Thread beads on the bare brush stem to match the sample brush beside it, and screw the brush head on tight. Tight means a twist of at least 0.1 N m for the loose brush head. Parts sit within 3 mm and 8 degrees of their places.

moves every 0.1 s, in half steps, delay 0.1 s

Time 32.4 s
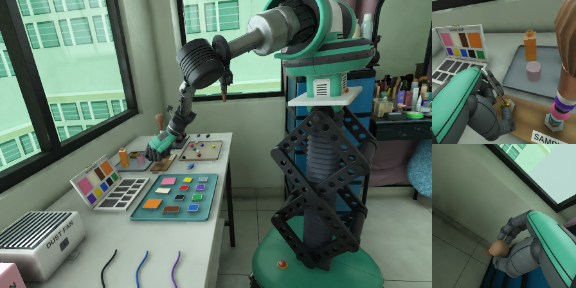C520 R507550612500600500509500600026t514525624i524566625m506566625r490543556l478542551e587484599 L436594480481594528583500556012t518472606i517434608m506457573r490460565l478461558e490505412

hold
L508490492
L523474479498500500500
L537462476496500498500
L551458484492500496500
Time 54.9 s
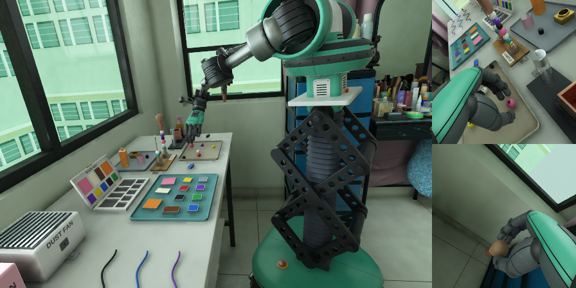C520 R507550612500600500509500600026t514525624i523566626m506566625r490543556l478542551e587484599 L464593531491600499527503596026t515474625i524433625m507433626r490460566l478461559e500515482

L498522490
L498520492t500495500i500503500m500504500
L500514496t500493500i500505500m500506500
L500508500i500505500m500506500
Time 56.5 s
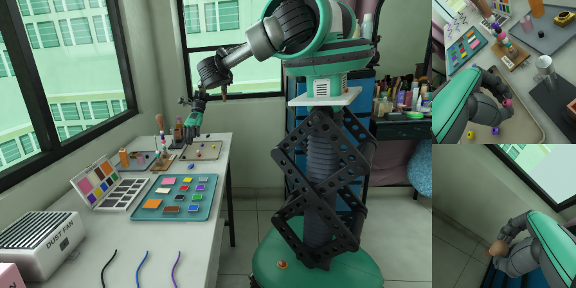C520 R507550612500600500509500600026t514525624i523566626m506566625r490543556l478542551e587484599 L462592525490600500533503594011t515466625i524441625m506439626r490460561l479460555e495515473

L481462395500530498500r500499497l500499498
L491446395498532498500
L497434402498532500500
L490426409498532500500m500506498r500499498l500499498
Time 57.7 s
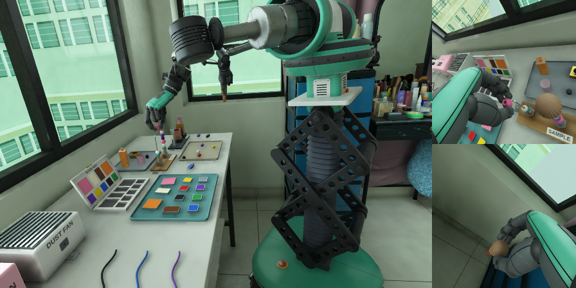C520 R507550612500600500509500600026t514525624i523566626m506566625r490543556l478542551e587484599 L438560481492600505581503559012t515466625i524441625m507439626r490457556l478458551e487491414

hold
hold
Rt500510498i500495498 L502500500
hold
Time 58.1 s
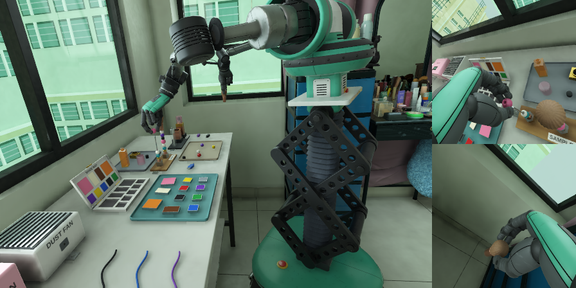C520 R507550612500600500509500600026t514525624i523566626m506566625r490543556l478542551e587484599 L436562480493600505582503556012t515466625i524441625m507439626r490457556l478458551e487492414

L502504498
L500506498
L500506498
L500506500
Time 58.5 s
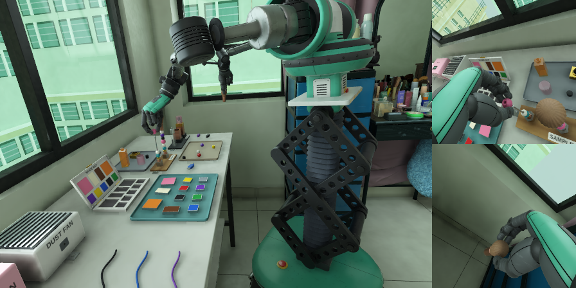C520 R507550612500600500509500600026t514525624i524566625m506566625r490543556l478542551e587484599 L436563480492600505582503557012t515466625i524441625m507439626r490457556l478458551e487492414

L500508500
L500508500500502500500
L500510500
L502510500
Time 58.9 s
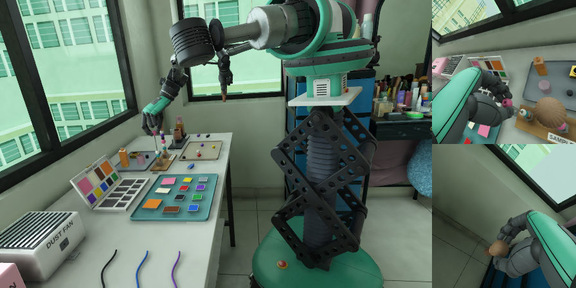C520 R507550612500600500509500600026t514525624i524566625m506566625r490543556l478542551e587484599 L436565480493600505583503556012t515466625i524441625m507439626r490457556l478458551e487493414

L502510500
L500510500
L500512500
Rt502511498i499496499 L500512500
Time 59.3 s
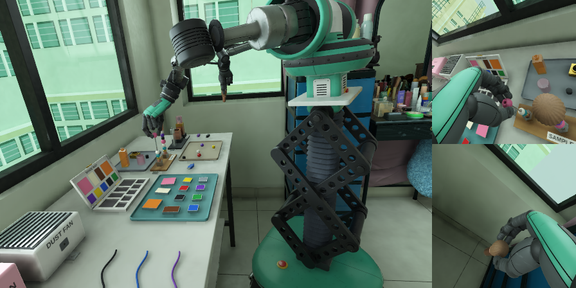C520 R507550612500600500509500600026t514525624i524566625m506566625r490543556l478542551e587484599 L436567480493600505583503556012t515466625i524441625m507439626r490457556l478458551e487493415

L500510500
L500508500
L500506500
hold
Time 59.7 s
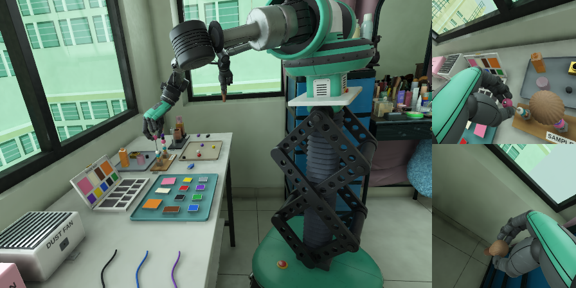C520 R507550612500600500509500600026t515525624i524566625m506566625r490543556l478542551e587484599 L436569480493600505583503556012t515466625i524441625m507439626r490457556l478458551e487494415

hold
hold
L502510500
L502524500
L500538500
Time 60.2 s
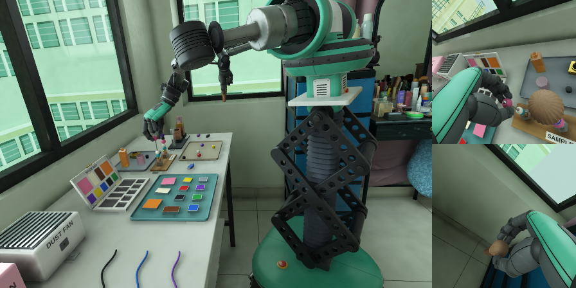C520 R507550612500600500509500600026t515525624i524566625m506566625r490543556l478542551e587484599 L436570480492600505583503556012t515466625i524441625m507439626r490457556l478458551e486494415

L500542500t500492498i499504499m500505498
L500538500t500497499i500501499m500502499
L502528498t500501500i500499500m500499500
L500514500t500501500i500498500
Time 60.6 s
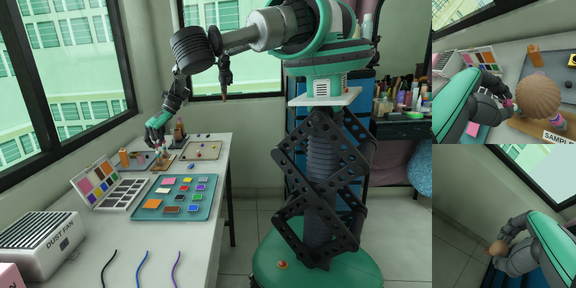C520 R507550612500600500509500600026t515525624i524566625m506566625r490543556l478542551e587484599 L436578480493600505583503556012t515467625i524440625m507439626r490457556l478458551e486497418

Lt500501500i500498500m500498500
L500500500t500502500i500497500m500497500
Lt500506500i500495500m500495500r500501501l500501501
Lt500508499i500493500m500494499r500501502
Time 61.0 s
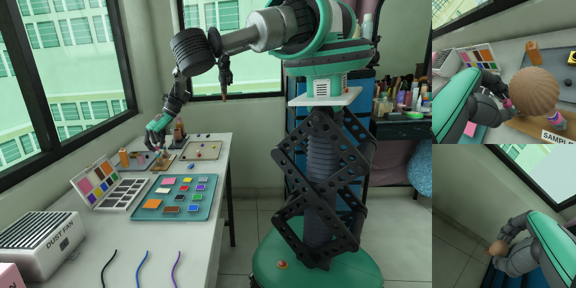C520 R507550612500600500509500600026t515525624i524566625m506566625r490543556l478542551e587484599 L436580480493600505583503556017t515469625i524438625m507436626r490457556l478458551e486498418

Lt500506499r500502506l501502505
Lt500502499m500498499r500501504l501501504
Ll501501506
L508490494500494500500t500498500i499502500m500502500r500501506l500501505
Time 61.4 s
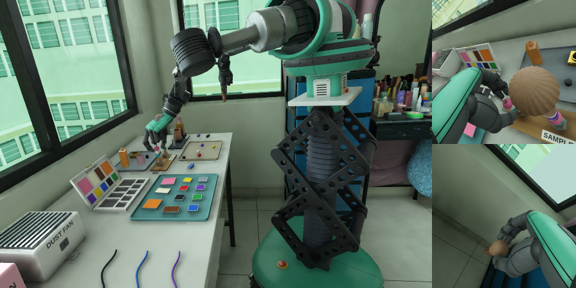C520 R507550612500600500509500600026t515525624i524566625m506566625r490543556l478542551e587484599 L436580480493600505583503556030t515476624i524431625m507431625r490459561l479460555e486498418

Rt500511498 L521474485500488500500t501494500r500501504l500501503
L533472486500480500500t500498500r500501504l500500502
L542488496500470500500
L545510512500464500500t500496499i500503499m500503499r499500500l500500499
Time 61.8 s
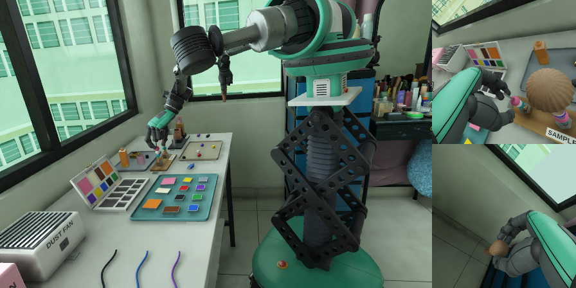C520 R507550612500600500509500600026t515525624i524566625m506566625r490543556l478542551e587484599 L440577478492600505578503562024t515472624i523433625m507432625r491460565l479461559e487497416

L543524526500462500500t500499500i500502500m500502500r499500500l501500500
L538528534500460500500t500499500i500501500m500501500
L536530536500460500500t500495499i500502500m500502500r500499498l500500499
L536530538500460500500t500501500i500499500m499500500r500499500l500500501
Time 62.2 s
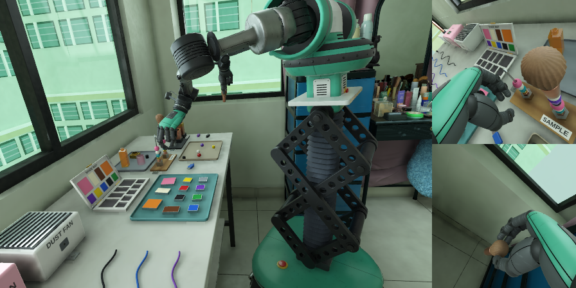C520 R507550612500600500509500600026t515525624i524566625m506566625r490543556l478542551e587484599 L448580482491600503559503581021t515471624i523435625m507434625r490460566l479461559e485501425

L534530542500462500500t500497500i500501500m500502500l500500499
L532526546500462500500t500503501m500500501l500500501
L528522547500460500500t500498500m500501500
L524524543500462500500t500502500
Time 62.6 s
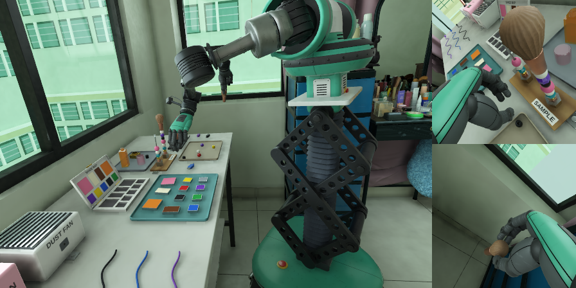C520 R507550612500600500509500600026t515525624i524566625m506566625r490543556l478542551e587484599 L455586490490600500535503594018t515469624i523436625m506436625r490459565l478461559e485508438

L520532535500470500500
L513530523500480500500
L506518510
hold
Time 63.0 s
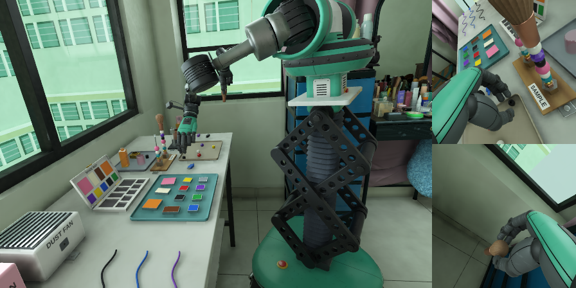C520 R507550612500600500509500600026t515525624i524566625m506566625r490543556l478542551e587484599 L459592498491600497513504599019t515470624i523436625m506436625r490459566l478461560e487514450

hold
hold
hold
L500504496500498500500
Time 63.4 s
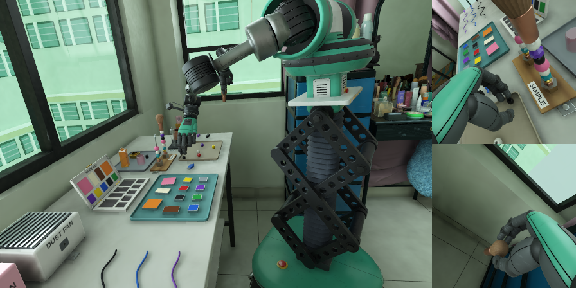C520 R507550612500600500509500600026t515525624i524566625m506566625r490543556l478542551e587484599 L459593498491600497512504599020t515471624i523436625m506436625r490459566l478461560e488514450

L500512490
L500516490500498500500
L500514492500498500500
L500508498
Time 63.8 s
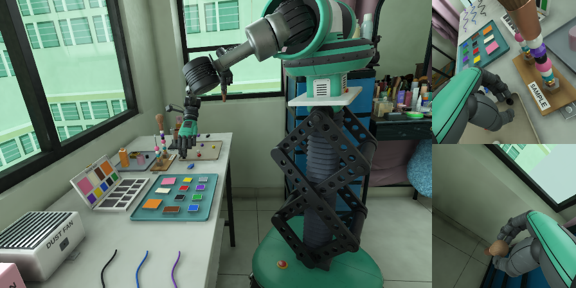C520 R507550612500600500509500600026t515525624i524566625m506566625r490543556l478542551e587484599 L459595497491600497511504599020t515471624i523436625m506436625r490459566l478461560e488515450

L500504500
L500504504
L502506508t500498500i500501500m500502500
L502508510t500496500i500504500m500504500
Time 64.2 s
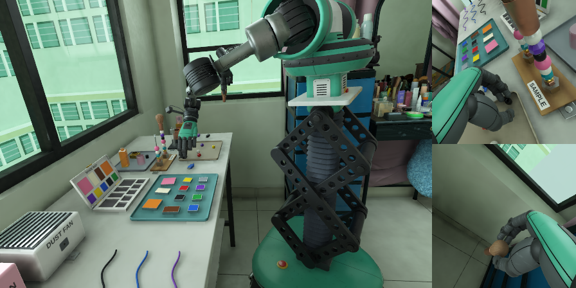C520 R507550612500600500509500600026t515525624i524566625m506566625r490543556l478542551e587484599 L459597497491600497510504599019t515471624i523436625m506436625r490459566l478461560e488516450

L502508510i500501500
Lt500497500i500498500m500504500
L502502502t500497500m500504500
Lt500497500m500504500
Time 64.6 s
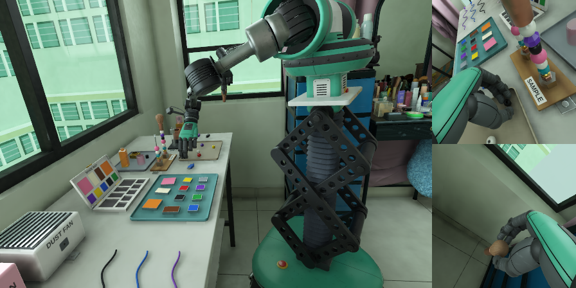C520 R507550612500600500509500600026t515525624i524566625m506566625r490543556l478542551e587484599 L460598498491600497510504599013t515467624i523437625m506441625r490459566l478461560e489516453

L500502500t500497500m500505500
Lt500497500i500499500m500505500
Lt500499500m500505500
Lt500498499i500501500m500502499
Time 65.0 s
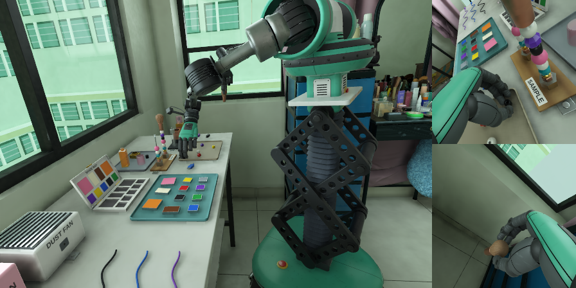C520 R507550612500600500509500600026t515525624i524566625m506566625r490543556l478542551e587484599 L460598498491600497510504599010t515464624i523435625m506443626r490459566l478461560e489516452

L500502502t500493498i500503500m500503498r500500498l501500498
Lt501489497i500505499m499505497r500500497
Lt500491497l501499497
Li499504499m499508497r500500497
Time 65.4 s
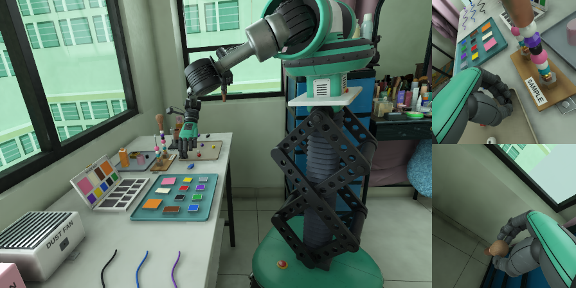C520 R507550612500600500509500600026t515525624i524566625m506566625r490543556l478542551e587484599 L460598498491600497510504599005t516460623i524437625m506444625r490459564l479461558e489516452

Lt499497499m500503499r500500497l501499498
Li499506498m501500500l500500498
Lt500496499i499507498m501497501r500500497l500500498
Lm501497502l500500498
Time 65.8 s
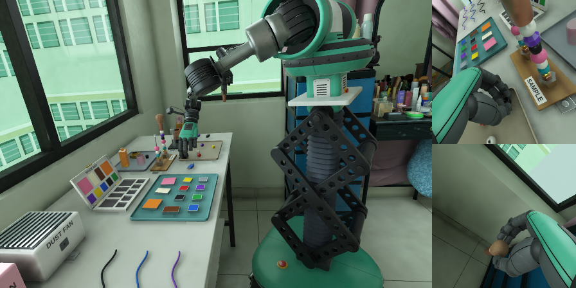C520 R507550612500600500509500600026t515525624i524566625m506566625r490543556l478542551e587484599 L460598498491600497510504599001t515459623i524437625m506450622r490459561l479460555e489516453

L500502500t501495498r500499497l500499498
Lm500498502l500499498
Lt501494498i498507498r500499498l500499498
Lr500499498l500499498
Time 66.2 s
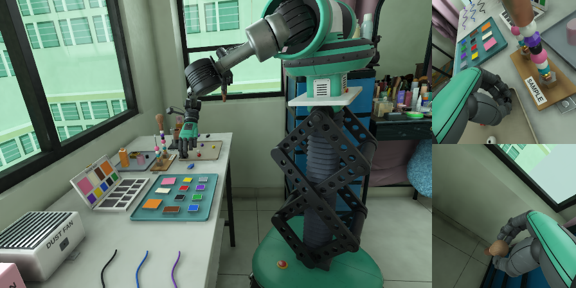C520 R507550612500600500509500600026t515525624i524566625m506566625r490543556l478542551e587484599 L460598498491600497510504599000t515458623i524437625m506449623r490459558l478459552e489516453

Li499508498
L500498500t501496499i499506499r500499499
L500478498500506500500t501498500i499505499m501497502
L498456496500514500500m501496502
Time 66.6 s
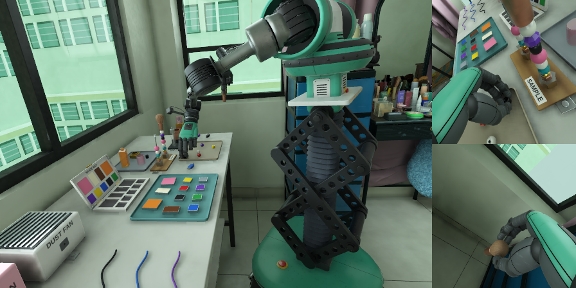C520 R507550612500600500509500600026t515525624i524566625m506566625r490543556l478542551e587484599 L460598498491600497511504599000t515458623i524437625m506449624r490458556l478458551e489516453

L492438490500524500500t500499499
L489434483500530498500t500499499i499504498r500500501l501500501
L479436475500534498500m500496502
L469444468500536500500i499506498l501501501
